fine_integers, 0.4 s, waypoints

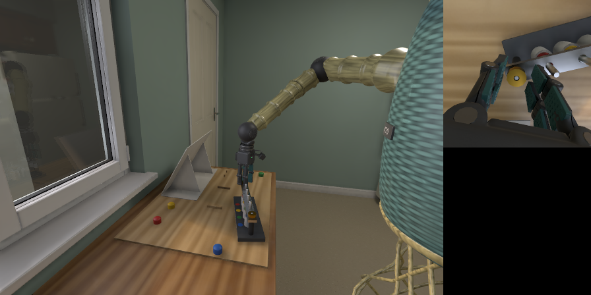R 614 -365 128, 0 0 -100, 12 99 0, 40. Base. Camera 332 539 563, 39 -88 -28, -91 -41 1
61363,-36474,12770,1846,31329,-5,4009,0,0,0

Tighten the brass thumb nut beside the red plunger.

61336,-36386,12795,-10946,29441,-78,4010,-2,1,-1
